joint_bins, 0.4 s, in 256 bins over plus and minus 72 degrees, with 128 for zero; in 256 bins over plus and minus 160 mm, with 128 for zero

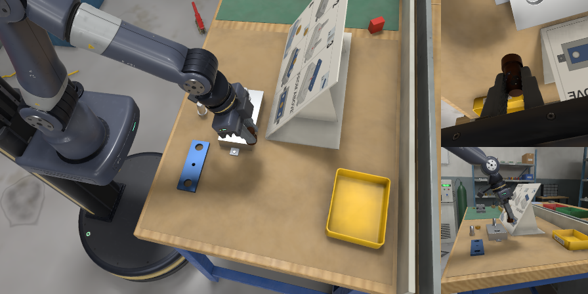R joints -4 27 93 -2 36 3, 563 33 985, 40 1 -92, -3 100 0, 20. Torso joints 495. Base. Camera 694 -374 1678, -24 45 -86, 96 24 -15

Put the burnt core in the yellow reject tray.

140 150 94 132 140 119 0 128 128 128 128
